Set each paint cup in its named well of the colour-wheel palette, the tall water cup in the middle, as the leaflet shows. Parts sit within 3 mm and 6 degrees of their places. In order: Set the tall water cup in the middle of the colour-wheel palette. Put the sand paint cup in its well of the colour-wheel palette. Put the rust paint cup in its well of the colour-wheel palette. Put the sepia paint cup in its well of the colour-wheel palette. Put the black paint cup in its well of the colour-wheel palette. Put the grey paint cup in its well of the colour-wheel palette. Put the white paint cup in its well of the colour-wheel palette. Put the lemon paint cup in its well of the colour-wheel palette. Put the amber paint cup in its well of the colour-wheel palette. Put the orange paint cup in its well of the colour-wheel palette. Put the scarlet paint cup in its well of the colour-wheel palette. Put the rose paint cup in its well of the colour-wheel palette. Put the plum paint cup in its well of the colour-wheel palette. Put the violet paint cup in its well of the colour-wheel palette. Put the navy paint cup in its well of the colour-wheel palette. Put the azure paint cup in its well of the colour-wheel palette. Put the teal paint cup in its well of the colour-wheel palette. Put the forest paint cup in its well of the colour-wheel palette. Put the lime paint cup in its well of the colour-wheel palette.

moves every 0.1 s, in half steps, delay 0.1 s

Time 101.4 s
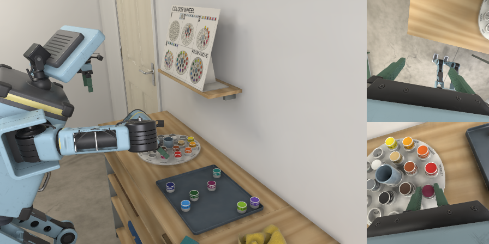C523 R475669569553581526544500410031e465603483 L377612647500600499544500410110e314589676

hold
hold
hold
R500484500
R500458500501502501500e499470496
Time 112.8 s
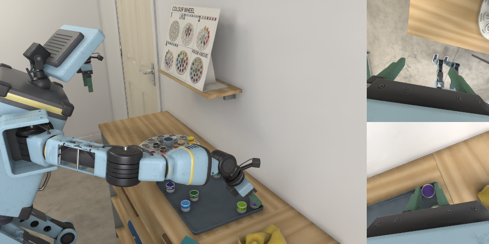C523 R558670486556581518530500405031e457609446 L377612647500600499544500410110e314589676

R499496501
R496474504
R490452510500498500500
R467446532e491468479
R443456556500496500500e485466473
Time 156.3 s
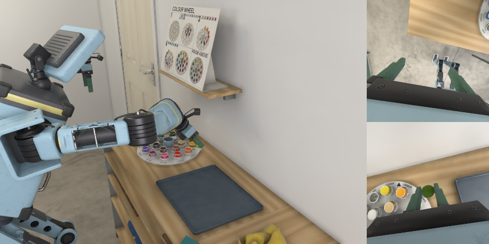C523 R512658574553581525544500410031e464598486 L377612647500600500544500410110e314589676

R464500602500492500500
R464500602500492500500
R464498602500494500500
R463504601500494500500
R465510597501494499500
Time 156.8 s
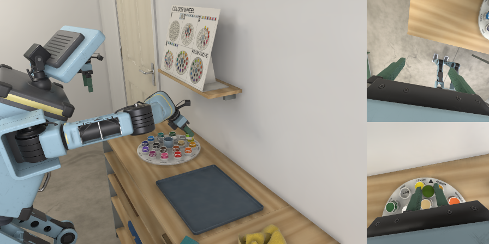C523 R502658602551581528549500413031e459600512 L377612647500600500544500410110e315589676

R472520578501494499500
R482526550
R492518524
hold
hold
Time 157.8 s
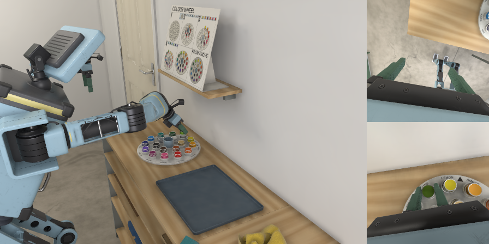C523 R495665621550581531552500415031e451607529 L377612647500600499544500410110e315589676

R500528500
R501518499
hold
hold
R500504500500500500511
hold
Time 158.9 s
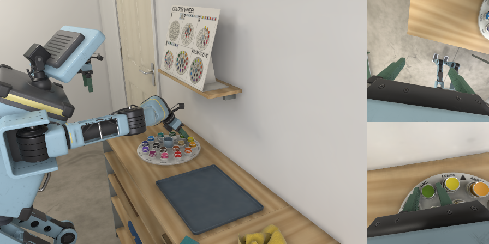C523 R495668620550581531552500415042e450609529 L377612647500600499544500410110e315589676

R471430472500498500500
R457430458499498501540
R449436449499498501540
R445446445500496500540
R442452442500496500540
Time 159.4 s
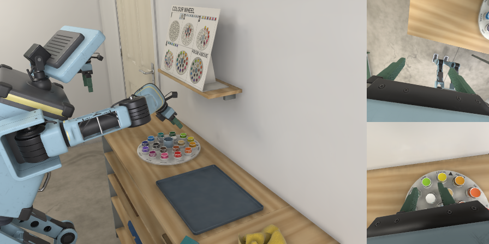C523 R487651612549581532554500416057e456595517 L377612647500600499544500410110e315589676

R441456440499496501539
R438458440e509462445
R437460439499498501500e504458446
R437462439500498500500
R444468443501498501500
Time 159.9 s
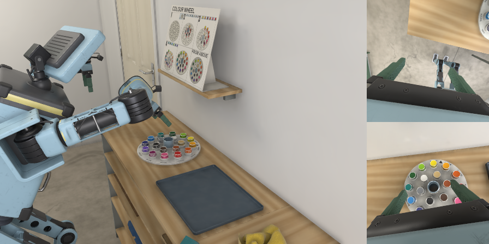C523 R470638595549581534557500418110e460584501 L377612647500600499544499410110e314589676

R455476455500498503500
R470484471499498501500
R486494488
R497500497
hold
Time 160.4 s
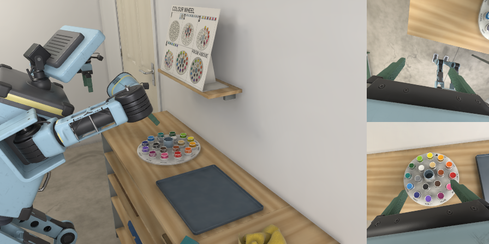C523 R460633585548581535559500419110e460580493 L377612647500600499544500410110e314589676

hold
hold
hold
hold
hold
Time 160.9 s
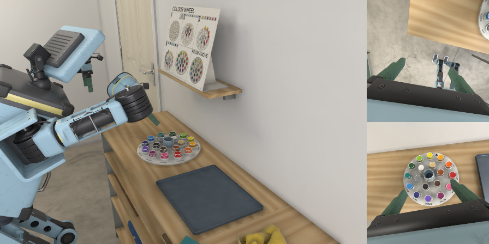C523 R460633585548581535559500419110e460580493 L377612647500600499544500410110e314589676

hold
hold
hold
hold
hold
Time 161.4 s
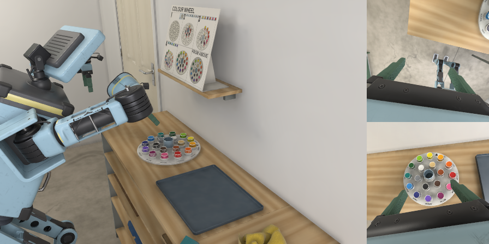C523 R460633585548581535559500419110e460580493 L377612647500600499544500410110e314589676

done
